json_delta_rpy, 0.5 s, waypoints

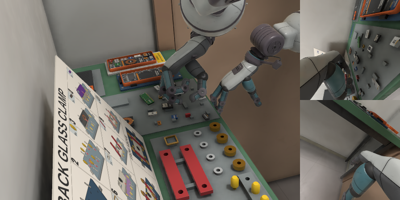R 351 -147 677, -9 -2 -100, 100 3 -9, 119, tips 21 -14 152, 30 130 154, 6 130 154. L 542 128 894, -10 70 -70, -98 -20 -6, 6, tips 24 -39 133, 26 -77 136, 9 -54 92. Base. Camera 585 902 1407, 6 -84 -54, -99 1 -11

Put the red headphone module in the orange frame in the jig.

{"right": {"position": {"x": -0.1, "y": 0.1, "z": -0.2}, "thumb": {"thumb_x": -0.1, "thumb_y": 0.1, "thumb_z": 0.0}, "index": {"index_x": 0.0, "index_y": -0.1, "index_z": 0.0}, "middle": {"middle_x": 0.0, "middle_y": -0.1, "middle_z": 0.0}}, "left": {"position": {"x": 0.6, "y": 3.7, "z": -32.8}, "rotation": {"roll": 0.0, "pitch": 0.0, "yaw": -0.5}, "thumb": {"thumb_x": 0.1, "thumb_y": 0.1, "thumb_z": -0.1}, "index": {"index_x": 0.3, "index_y": 0.4, "index_z": -0.1}, "middle": {"middle_x": 0.0, "middle_y": 0.0, "middle_z": 0.1}}, "base": {"forward": 0.0, "left": -0.1, "turn_left": 0.0}}
